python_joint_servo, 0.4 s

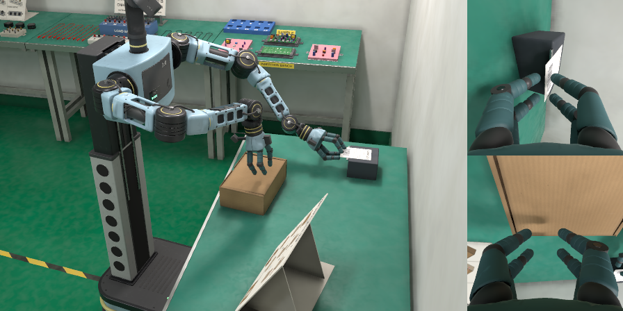R joints 89 22 -99 88 78 -76 -22, 533 -51 148, 21 0 -98, 0 100 0, 39, tips 19 -28 131, 19 27 131, -19 28 131, -19 -27 131. L joints 73 31 -118 58 -28 -28 -37, 739 257 76, 94 -6 -34, 34 7 94, 14, tips 18 16 131, 19 -15 130, -19 -16 130, -19 15 130. Torso joints 754. Base. Camera 1079 -1560 1193, -34 78 -53, 92 38 -2
right.servo_j([1.559, 0.384, -1.731, 1.530, 1.364, -1.324, -0.382])
right.gripper.move(0.039)
right.move_thumb(0.019, -0.028, 0.131)
right.move_index(0.019, 0.027, 0.131)
right.move_middle(-0.019, 0.028, 0.131)
right.move_ring(-0.019, -0.027, 0.131)
left.servo_j([1.282, 0.542, -2.067, 1.007, -0.496, -0.493, -0.643])
left.gripper.move(0.014)
left.move_thumb(0.018, 0.016, 0.131)
left.move_index(0.019, -0.015, 0.130)
left.move_middle(-0.019, -0.016, 0.130)
left.move_ring(-0.019, 0.015, 0.130)
torso.move(0.754)
base.move(0.000, 0.000, 0.000)

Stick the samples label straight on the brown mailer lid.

right.servo_j([1.559, 0.383, -1.730, 1.529, 1.365, -1.324, -0.382])
left.servo_j([1.277, 0.528, -2.062, 0.977, -0.498, -0.478, -0.637])
left.gripper.move(0.006)
left.move_index(0.019, -0.015, 0.131)
left.move_middle(-0.019, -0.015, 0.132)
left.move_ring(-0.019, 0.015, 0.131)
